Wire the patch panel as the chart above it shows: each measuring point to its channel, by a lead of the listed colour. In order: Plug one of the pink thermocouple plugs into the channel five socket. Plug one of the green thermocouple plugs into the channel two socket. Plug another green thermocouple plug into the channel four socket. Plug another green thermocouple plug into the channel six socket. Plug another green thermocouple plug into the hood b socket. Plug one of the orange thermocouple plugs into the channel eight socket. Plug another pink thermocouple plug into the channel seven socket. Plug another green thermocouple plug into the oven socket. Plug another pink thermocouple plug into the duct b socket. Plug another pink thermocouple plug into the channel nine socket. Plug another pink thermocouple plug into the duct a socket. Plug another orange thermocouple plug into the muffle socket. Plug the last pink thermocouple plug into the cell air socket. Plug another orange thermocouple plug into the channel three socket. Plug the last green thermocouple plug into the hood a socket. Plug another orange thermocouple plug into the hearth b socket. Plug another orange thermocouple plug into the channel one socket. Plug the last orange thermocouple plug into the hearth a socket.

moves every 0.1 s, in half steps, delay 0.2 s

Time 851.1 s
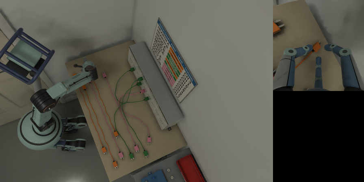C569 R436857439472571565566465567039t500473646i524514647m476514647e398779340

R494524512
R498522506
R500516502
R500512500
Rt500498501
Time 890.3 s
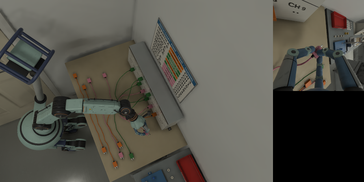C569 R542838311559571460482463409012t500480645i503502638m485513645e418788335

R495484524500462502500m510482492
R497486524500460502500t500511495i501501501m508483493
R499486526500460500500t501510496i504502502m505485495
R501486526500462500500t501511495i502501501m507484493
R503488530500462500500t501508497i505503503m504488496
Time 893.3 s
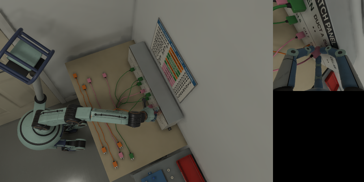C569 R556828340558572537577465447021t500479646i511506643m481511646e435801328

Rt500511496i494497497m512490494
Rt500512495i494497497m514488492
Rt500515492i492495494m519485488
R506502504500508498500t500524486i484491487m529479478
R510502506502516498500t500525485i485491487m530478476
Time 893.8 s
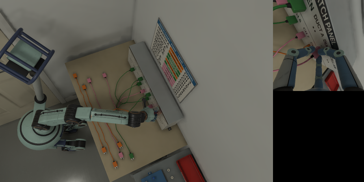C569 R556828340558572537577465447015t500481645i505503640m482512646e435801328

R512502510502518498500t500525485i488493491m530475475
R518504509502516498500t500526485i492496495
R520506509502510498500i494497497
R522508509500504498500i495498499
hold
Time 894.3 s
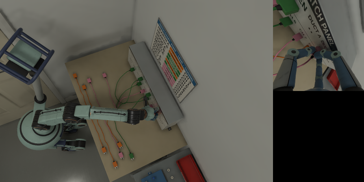C569 R558828341563571531570465438013t500482644i496497633m484512646e434800330

R516508505t500525486i493497496m533479475
hold
hold
R508508504t500520490i496498497m526484483
R502504500t500507497i498499499m510494496
R500502498t500499500i501500500m499500500
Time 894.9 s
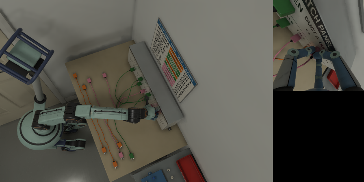C569 R559828341564571529569464437014t500481645i494496632m483511645e435801330

R496502496t500497500i502501500m497501500
R488500492t500495500i504502501m496501500
R478496489t500492501i520512510m494502500
R465476481500504500500t500491501i523514512m495501500
R457456471500510500500t500496501i521512510
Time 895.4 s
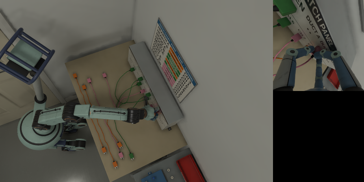C569 R558828341564571529569464437017t500478645i497497632m480513646e432798330

R453446464500522500500t500500501i513508506
R451444458500534500500
R451450456500538502500i504503501
R450458454500540502500i502501501
R452470452500540502500
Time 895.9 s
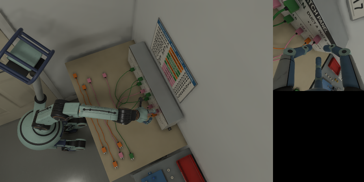C569 R546817332568570520558464427038t500472647i522512646m476514646e418788330

R452480452498540500500
R452490450498540500500
R454498451500540502500
R456508453500540502500
R459516455500540502500
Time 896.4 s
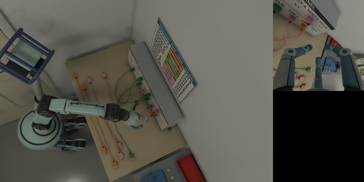C569 R533810319571570494528464411040t500472647i524514647m476514646e404780333

R459520457498540500500
R461526457498540500500
R463532459500540502500
R465536459500540502500
R467540461500540500500
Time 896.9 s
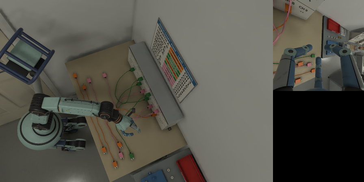C569 R521814306564570469494465407040t500472647i524513647m476514646e395778334

R467544465500540500500
R469548467500540502500
R471552465500540502500
R471558467500540500500
R471562469500540500500
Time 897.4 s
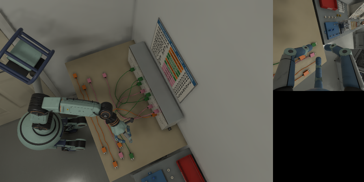C569 R511825295548571449461465415039t500472647i524513647m476514646e394777334

R473568471500540500500
R477572471500538500500
R479576475500532502500
R481574479500522502500
R486560486500512500500
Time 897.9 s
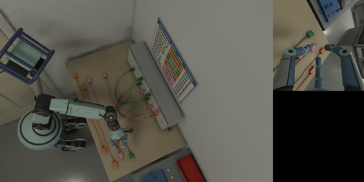C569 R503842286527571435433466435039t500472647i524513647m476514646e402780333

R492542492
R496524496
hold
hold
hold
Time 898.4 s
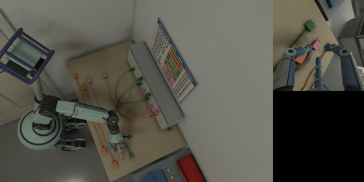C569 R500857283519571432426465442039t500472647i524513647m476514646e406782333

R508504488500498500500
R513512476500496500500
R513520476500496500500
R509524482498496500500
R506524488
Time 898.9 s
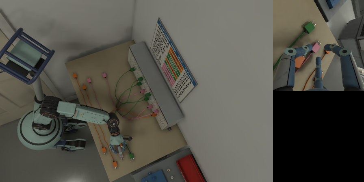C569 R502858279520571433427465441039t500472647i524513647m476514646e408782332

R504522494
R502516498
R500512500
hold
Rt500504501i495497500m504497501
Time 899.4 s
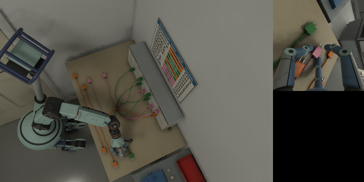C569 R503863277522570432428465440038t500474646i524513647m476514646e411784331

Rt500510501i489494500m508494501
Rt500510501i489494500m509494501
R500500498t500502501i495497500m502497500
R500492498t500502497i496498496m506493495
R500484500t500508494i490495492m513488490
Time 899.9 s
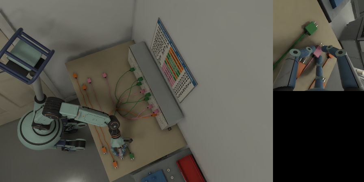C569 R503863277522571433428465440023t500482647i515508647m482514648e411784331

R498476502i492495494m512491493
R498472502t500506498i500500499m504494498
R498470504t500505498i504502502m501493498
R500472504m501492498
R500480504
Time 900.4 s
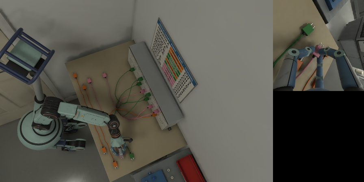C569 R503858277521571433428465440017t500480646i508505641m484513646e409783332

R500490502
Rm505494497
R500498500
hold
R500496502
R504474504500496500500
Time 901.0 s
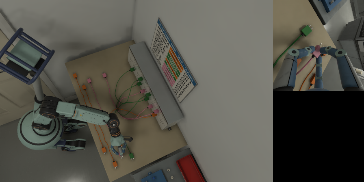C569 R502854278521571433428465440020t500480646i511506643m482512646e407782332

R510448510502492500500
R515434516502482500500
R521430519500470500500
R527432523500464500500
R529440525500464500500
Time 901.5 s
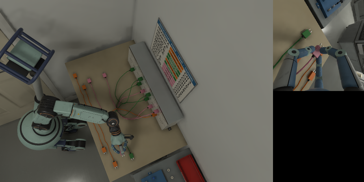C569 R505845280526571435432465435020t500480646i511506643m482512646e404781333

R533446529500462500500
R533452529502462498500
R535460531502464498500
R537464533500464500500t500507497i498499499m507492497
R539474535500462500500t500506497i499499499m506493497
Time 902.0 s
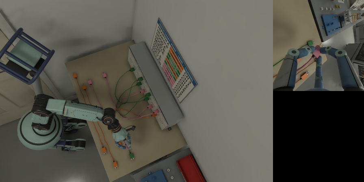C569 R513829288547571448458466416020t500480646i511506643m482512646e398779333

R543480537502462500500i499500500
R543488537502464500500t500507497i498499499m508492496
R543496539500462500500t500509496i496498498m510490495
R543504539500462498500t500510495i495497497m512489494
R543512537502462498500t500512495i494497497m513488493
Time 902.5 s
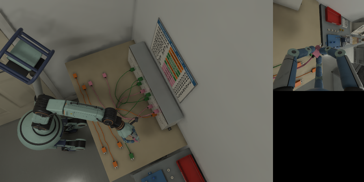C569 R525822298561572467489466407019t500481645i509506642m482512646e401779333

R543520537502462500500t500513494i495497497m514487492
R541524535502462500500m513486492
R541532535502462500500
R541538533502462500500m512485492
R541542533500464500500
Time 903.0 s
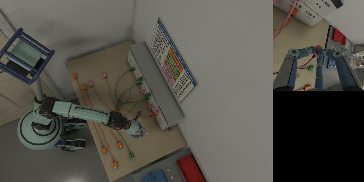C569 R537826308569572490522466408012t500482645i502502638m484513645e408783331

R541548531500464500500
R541554531502462500500t500510496i502501502m508486494
R541556529502464500500t500511495i501500501m510484493
R541554529500472500500t500512494i499500500m511484492
R539548527500482500500
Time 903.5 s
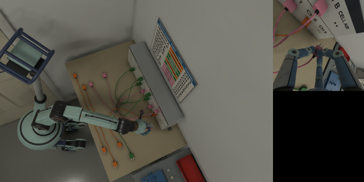C569 R548838318568572514552467421012t500482645i502501638m484513645e421790327

R535534521500490498500t500508496i504502502m506487495
R526518513t500505498i509505505m501491498
R514506508
hold
Rm505493497
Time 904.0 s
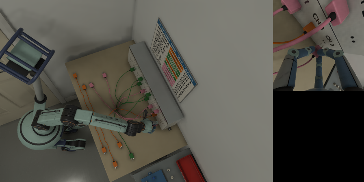C569 R558849324565572524563467430016t500481645i506503641m482512646e432799325

hold
R500500500
R504498504494496498500
R508496508488494498500
R510498508490496498500t500505498m507494497
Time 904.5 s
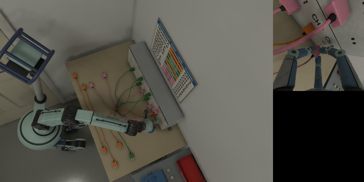C569 R559849324565572524563467430021t500480646i511506643m480511646e432799326

R508500504
R508500504
R508502504
R506502502
hold
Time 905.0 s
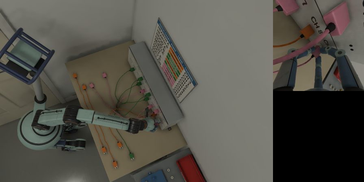C569 R561848326565573522565462434021t500480646i511506643m480511646e434800326

hold
Rm507495497
Rt500507497i498499498m509494496
R504500502504496498500t500511495i493496495m514491492
R510500504506492498500t500512495i492495495m515490492
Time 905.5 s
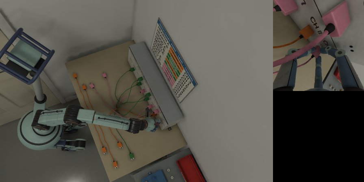C569 R561849326565573522565462434020t500480646i511506643m480511646e435801326

R516504505506492498500t500513494i492495496m517488491
R520506509506494498500t500516493i492495496m520486489
R520506509t500518491i491495494m523483486
R520506509502498500500t500521489i491495493m526482483
R516506509t500523486i491495492m529480479
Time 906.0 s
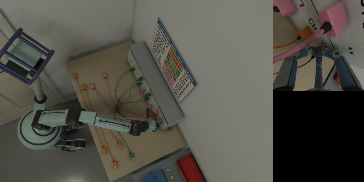C569 R564849327565571528567464435010t500482645i500500637m482512645e438804325

Rt500526485i489494491m533480476
Ri491495493
Rm532480476
R510504506t500520490i494497496m525484484
R506502504t500507497i498499499m509494496
R500500500t500499500i501501500m499500500
R496498498t500497500i503502501m497501500
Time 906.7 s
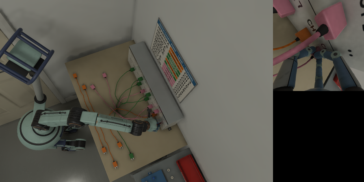C569 R565849327564571529568465436013t500482645i496498633m483512645e439806325

R492498496t500495500i505503501m496502500
R484498493t500492500i517509508m494502500
R478494489t500494501i520511510m494501501
R467472485i519511510m497500501
R457452481500498500500i513507506m500499501
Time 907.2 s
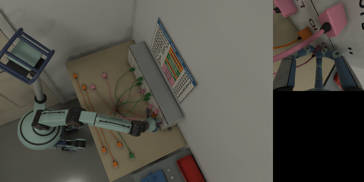C569 R563849327564571529568464436019t500476645i502501636m478515645e437803325

R441434482500486500500i508504503
R428428486500474502500i504503501
R420430495500468502500
R414432503500464500500i501501501
R412440511500462500500
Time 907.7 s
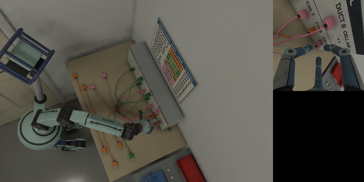C569 R549835323562570535573464442038t500473646i522513646m476514647e427794323

R410448515500460502500
R411456521500460502500
R413464527500460502500
R413470533500458502500
R417476533500460502500
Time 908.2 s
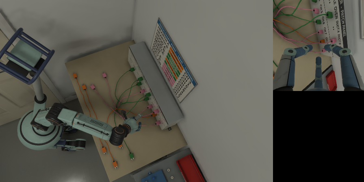C569 R525820326547570553588464470039t500473646i524514647m476514647e415787324

R419482537500460502500
R417486541500458502500
R419494545500460502500
R421500547500460502500
R426506548500460502500
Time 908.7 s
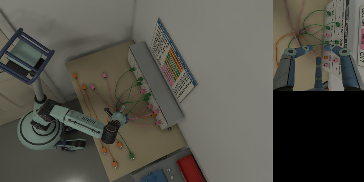C569 R502814336525570566593464504039t500473646i523514647m476514647e407782327

R426510552500458502500
R428516556498458502500
R432522556498460502500
R434530560500460502500
R436536562500460502500
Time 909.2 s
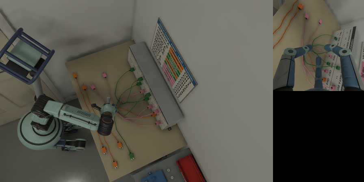C569 R481815350499571571586464537039t500473646i523514647m476514647e399779332

R438546566500460502500
R444552566500460500500
R450562568500462500500
R454570570500462500500
R464576569500464502500
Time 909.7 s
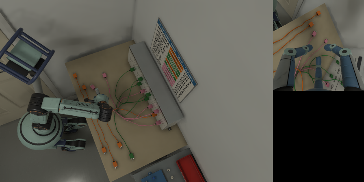C569 R463826368474571565567464565039t500473646i523514647m476514647e393777334

R474580565500470502500
R484578555500480500500
R489572542
R495558528500498498500
R501540516
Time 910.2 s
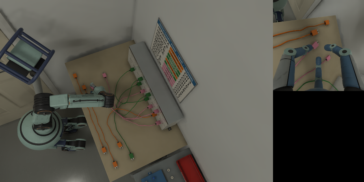C569 R454847385455571555545465582039t500473646i523514647m476514647e400779336

R502520506
R500506502
R500500500
hold
R500502502
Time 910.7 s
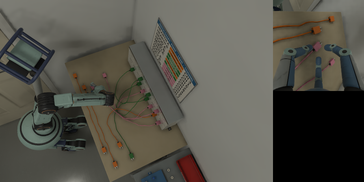C569 R453856389455571554544465583039t500473646i523514647m476514647e403780337

R492506510
R485512521
R483518523
R487524518
R492524510
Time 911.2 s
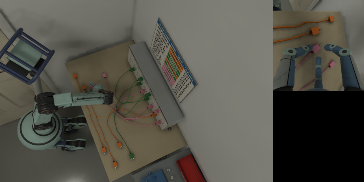C569 R451858392455571554544465583039t500473646i523514647m476514647e402780337

R496522504
R498516502
R500512500
Rt500503501i494497500m505496500
R502508502500500500500t500509501i489494499m509493500
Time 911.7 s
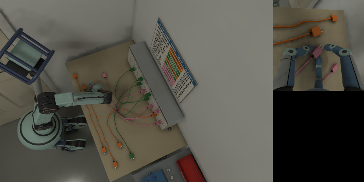C569 R450863394455571554544465583037t500475645i523514647m477515647e403780338

Rt500508502i489493500m509493501
R500500502t500499501i497498499m500498499
R500492502t500501498i496497496m506492495
R500482502t500507495i490494492m514487490
R500476498t500509495i492495494m512491493
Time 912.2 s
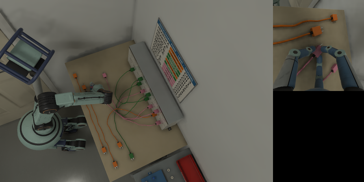C569 R450863394455571554544465583023t500480647i514508646m481514648e404781338

R500472498t500505498i499500500m504495498
R502470498i504502503m501493499
R504474498
R502480496i502501501m502492498
R502488498
